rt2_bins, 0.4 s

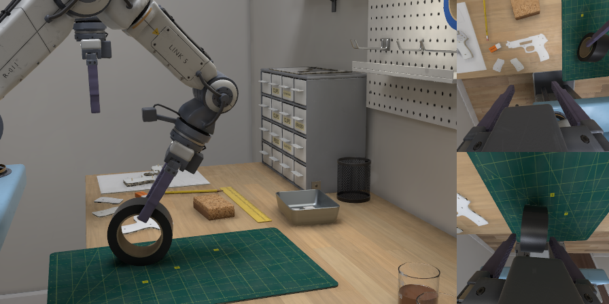R 594 -3 104, -52 9 -85, -17 -98 0, 72. L 518 254 266, 0 0 -100, 0 -100 0, 80. Camera 505 -1028 409, 23 95 -20, 97 -23 -2

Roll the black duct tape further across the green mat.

0 128 128 128 128 128 128 112 128 128 128 128 128 128 0
